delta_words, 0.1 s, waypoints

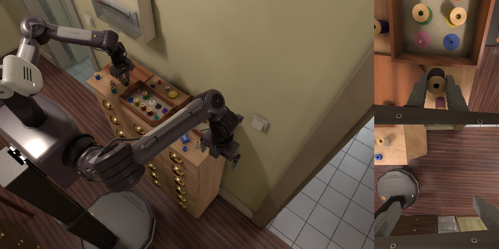R 90 808 409, 0 100 0, 81 0 -59, 110. L -349 982 955, 0 100 0, -66 0 -75, 26. Base. Camera 1087, -2 83 56, 100 2 0

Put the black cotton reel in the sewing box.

R right 1 down 1 away 1 L right 64 up 6 near 41 cw 11 close 3 B500500500
